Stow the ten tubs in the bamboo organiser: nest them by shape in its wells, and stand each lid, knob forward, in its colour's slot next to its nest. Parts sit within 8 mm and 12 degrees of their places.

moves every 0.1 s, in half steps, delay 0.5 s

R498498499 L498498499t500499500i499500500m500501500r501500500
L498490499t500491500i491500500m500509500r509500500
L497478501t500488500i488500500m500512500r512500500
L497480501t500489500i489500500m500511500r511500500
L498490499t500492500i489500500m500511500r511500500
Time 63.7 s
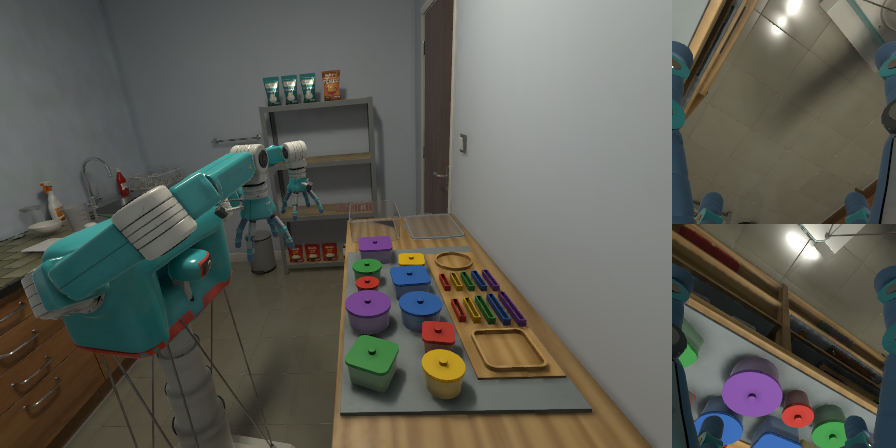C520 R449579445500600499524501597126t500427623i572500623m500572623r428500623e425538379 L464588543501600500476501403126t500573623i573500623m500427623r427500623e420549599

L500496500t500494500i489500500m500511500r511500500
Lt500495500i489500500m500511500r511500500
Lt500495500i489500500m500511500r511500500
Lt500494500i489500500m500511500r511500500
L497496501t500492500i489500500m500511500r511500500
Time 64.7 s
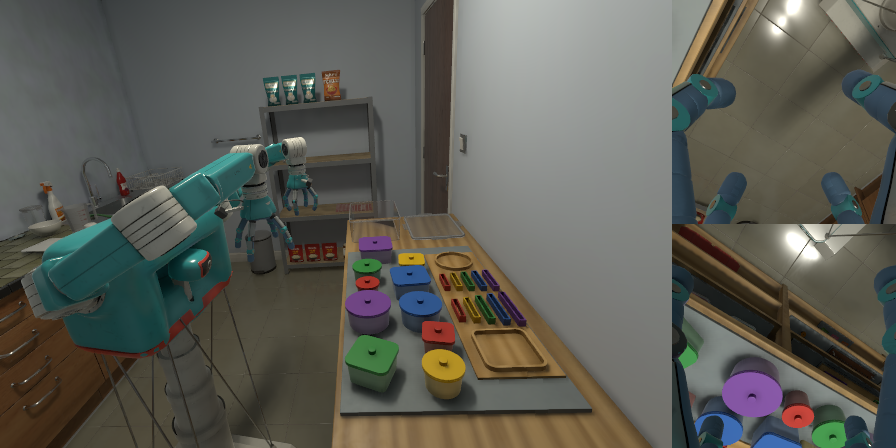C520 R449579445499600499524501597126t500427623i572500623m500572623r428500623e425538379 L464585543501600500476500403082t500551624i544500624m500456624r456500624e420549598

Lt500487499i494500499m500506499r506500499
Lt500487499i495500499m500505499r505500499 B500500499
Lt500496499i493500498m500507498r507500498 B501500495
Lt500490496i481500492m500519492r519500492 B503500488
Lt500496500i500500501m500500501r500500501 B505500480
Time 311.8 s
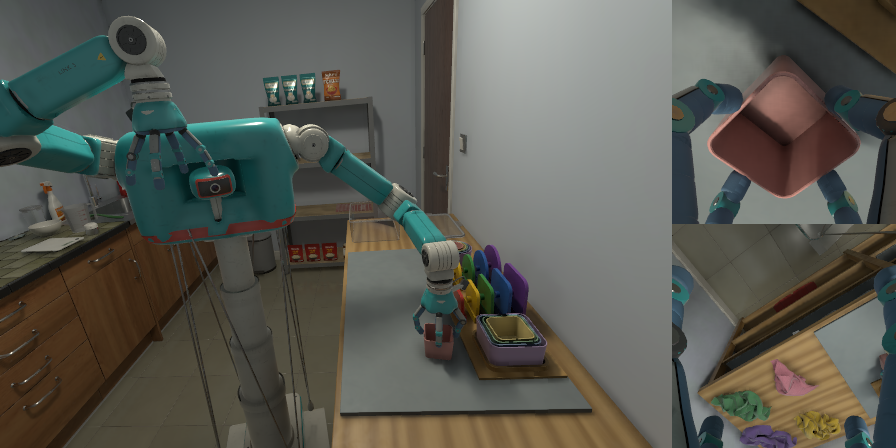C520 R423524403499600500599501514126t500427623i572500623m500572623r428500623e358498398 L555641426501600498596498472068t500540624i541500623m500459623r459500624e542575498

L550422494500492500500
L567422490500490500500e523468479
L581432487500488500500
L590446486500486500500
L598464486500486500500
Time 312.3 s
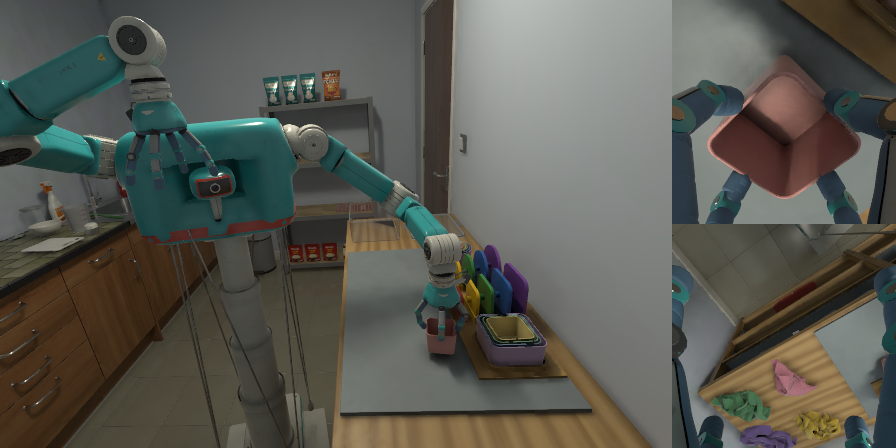C520 R423524403499600500599501514126t500427623i572500623m500572623r428500623e358498398 L558634426502600498596498473067t500540623i540500623m500460623r460500623e544573499

L601484485500486500500
L590500486501488498500
L571508490499490497500
L541506495
L513500501501498498500
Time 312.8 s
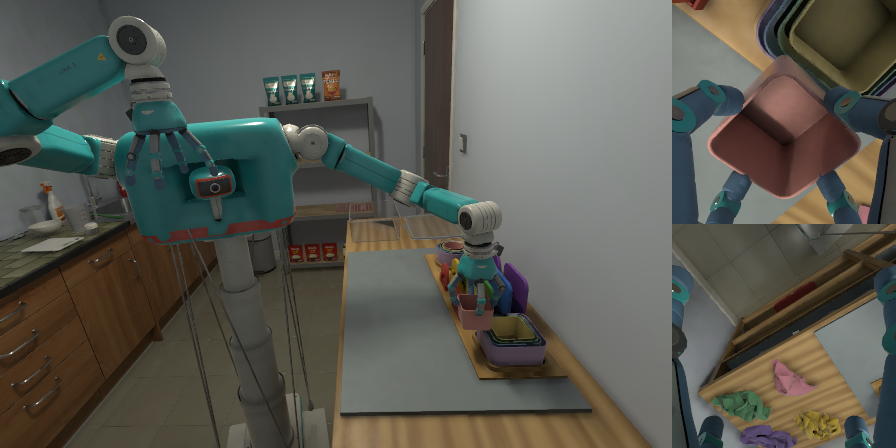C520 R423524403499600500599501514126t500427623i572500623m500572623r428500623e358498398 L581616422501600498599498486067t500540623i540500623m500460623r460500623e551562490

hold
hold
hold
hold
L497498501
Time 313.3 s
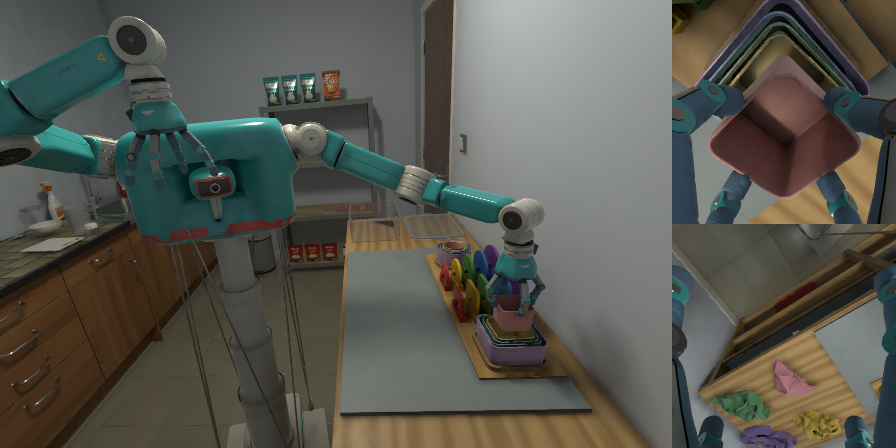C520 R424524403499600500599501514126t500427623i572500623m500572623r428500623e358498398 L597617420502600498600498493067t500540623i540500623m500460623r460500623e551558479

L497498503
hold
hold
hold
L499508502499500504500
L501520503500500506500
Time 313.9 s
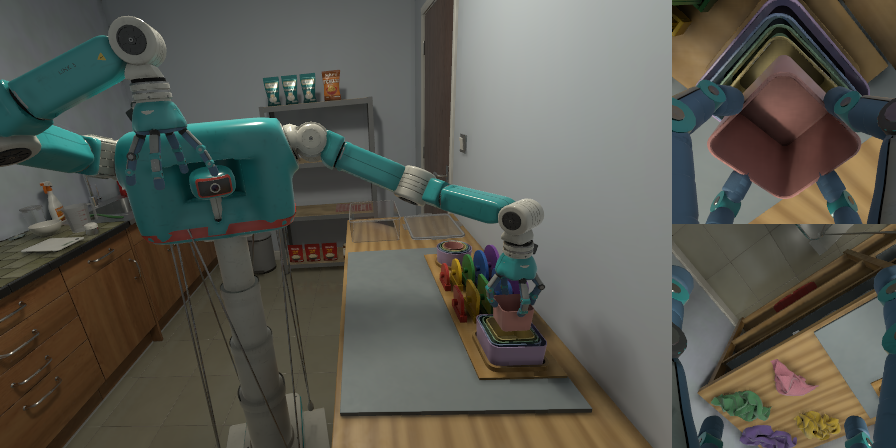C520 R423524403499600500599501514126t500427623i572500623m500572623r428500623e358498398 L597618420502600498600498493067t500540623i540500623m500460623r460500623e551558478

L500538500
L500552500
L499550502
L500536500
L499522502
L499510502t500493499i488500498m500512498r512500498
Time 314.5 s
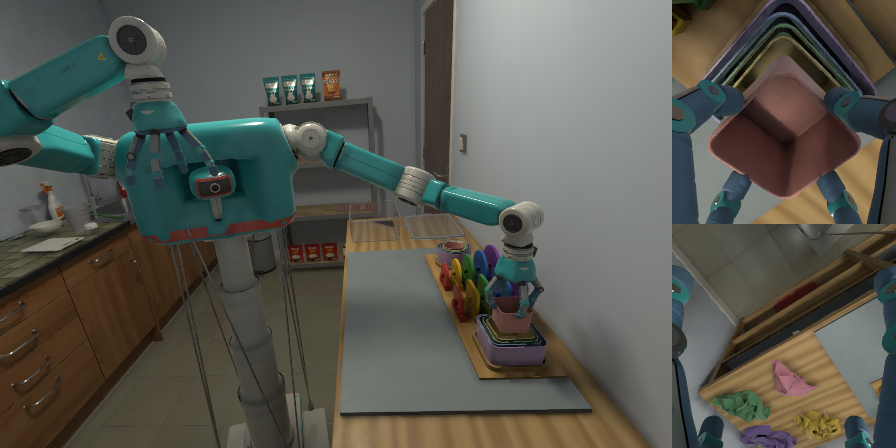C520 R423524403499600500599501514126t500427623i572500623m500572623r428500623e358498398 L597620420500600498600500493067t500540623i540500623m500460623r460500623e551559477

L501502503t500497500i496500500m500504500r504500500
Lt500501500i501500500m500499500r499500500
Lt500502500i502500500m500498500r498500500
Lt500503500i503500500m500497500r497500500
Lt500504500i504500500m500496500r496500500
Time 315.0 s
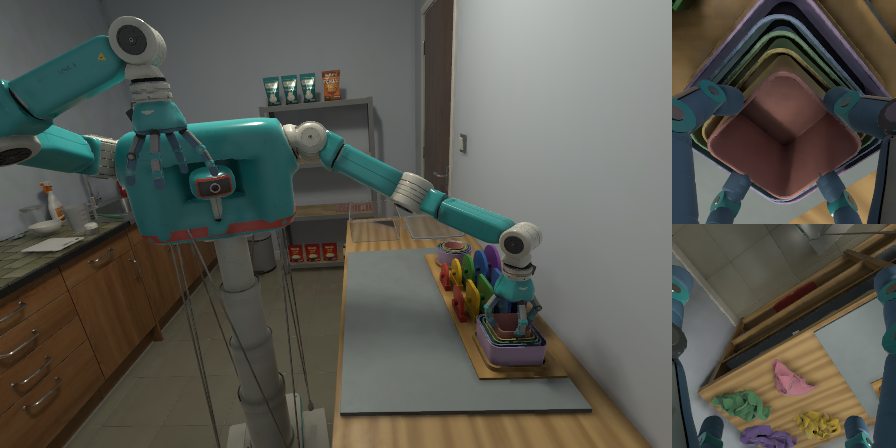C520 R423524403499600500599501514126t500427623i572500623m500572623r428500623e358498398 L597632420499600498600501493067t500540623i540500623m500460623r460500623e548562472

Lt500504500i504500500m500496500r496500500
hold
Li502500500
L499496502
L499492502
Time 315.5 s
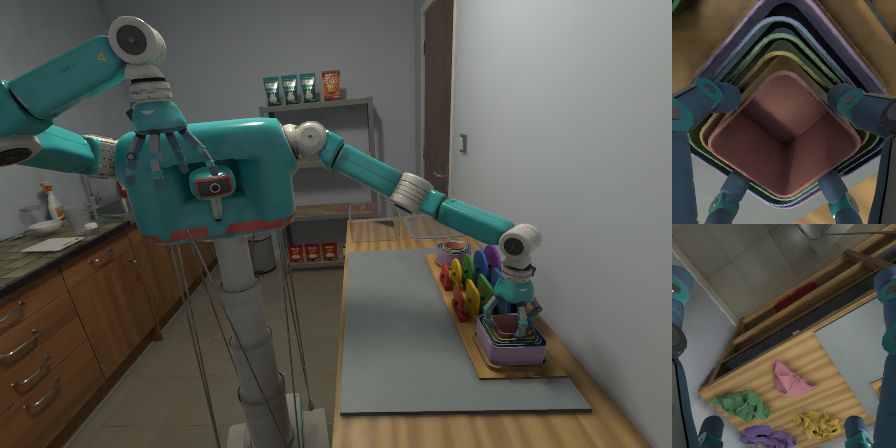C520 R423524403499600500599501514126t500427623i572500623m500572623r428500623e358498398 L597632420500600498600500493074t500544623i543500623m500456623r456500623e547562471

L499484502
L499474502
L491458505
L481448510t500504500i504500500m500496500r496500500
L458448520t500512500i513500500m500487500r487500500
L433452527t500521500i520500500m500480500r480500500
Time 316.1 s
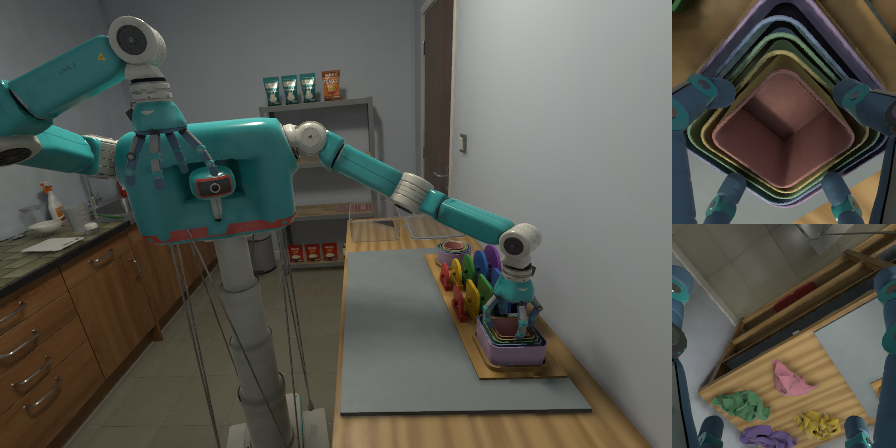C520 R423524403499600500599501514126t500427623i572500623m500572623r428500623e358498398 L597632420500600498600500493079t500546623i546500623m500454623r454500623e547562472

L420456532t500522501i522500500m500478500r478500500
L416460533t500515500
L416464533r492500499
L416466533i502500500m500498500e492510553
L414468532
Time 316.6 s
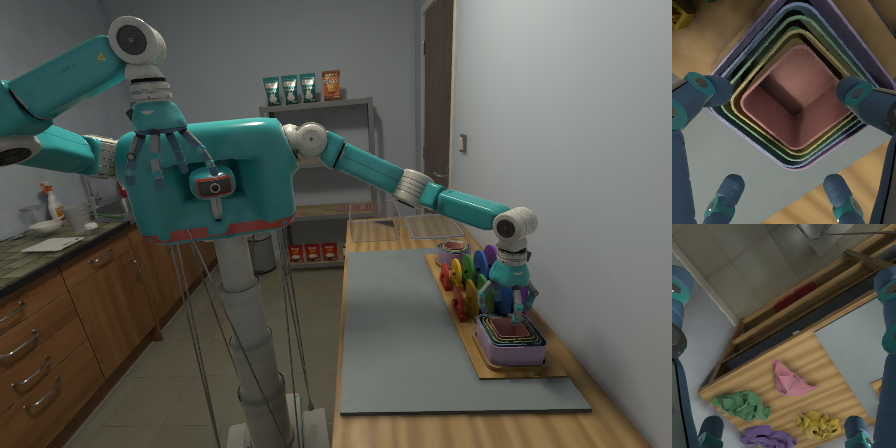C520 R424524403499600500599501514126t500427623i572500623m500572623r428500623e358498398 L592621422500600498600500493087t500551623i550500623m500450623r450500624e551561483

L416470531
L428478529
L443488524e505484526
L467494513e509478515
hold
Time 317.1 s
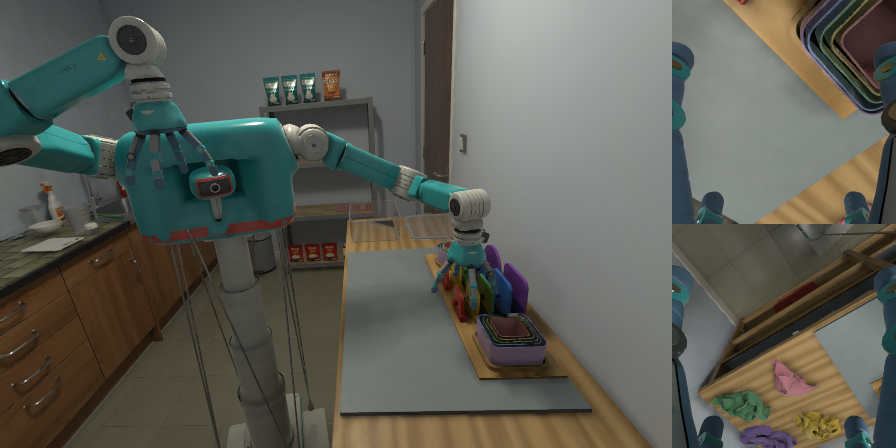C520 R423524403499600500599501514126t500427623i572500623m500572623r428500623e358498398 L569611431500600498600500493126t500572623i572500623m500428623r428500623e551562503

hold
hold
hold
hold
hold
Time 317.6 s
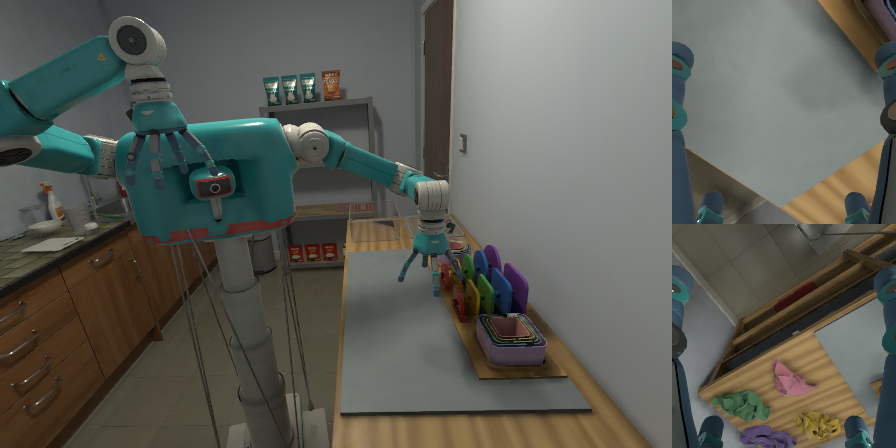C520 R423524403499600500599501514126t500427623i572500623m500572623r428500623e358498398 L552607438500600498600500493126t500573623i573500623m500427623r427500623e550561511

hold
hold
hold
hold
hold
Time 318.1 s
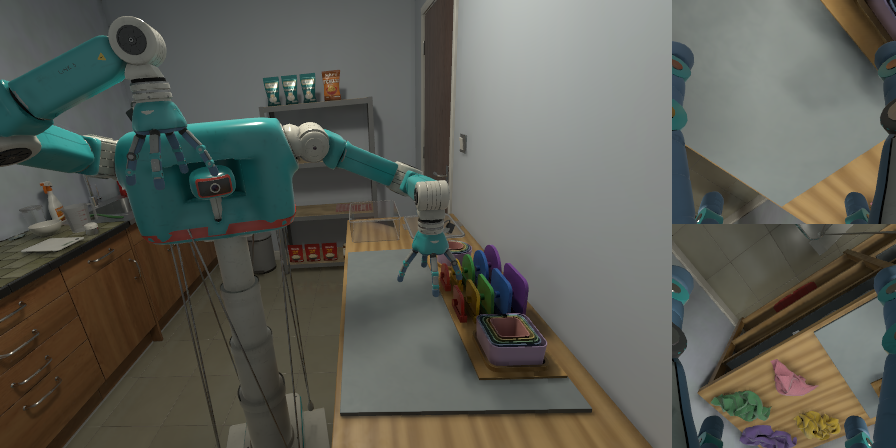C520 R423524403499600500599501514126t500427623i572500623m500572623r428500623e358498398 L552607437499600498600501493126t500573623i573500623m500427623r427500623e550561511

hold
hold
hold
hold
hold
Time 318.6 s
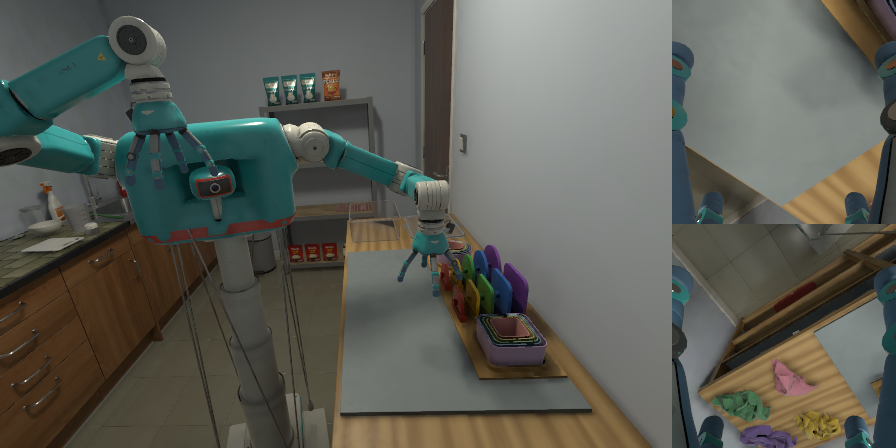C520 R423524403499600500599501514126t500427623i572500623m500572623r428500623e358498398 L552607437499600498600501493126t500573623i573500623m500427623r427500623e550561511

done
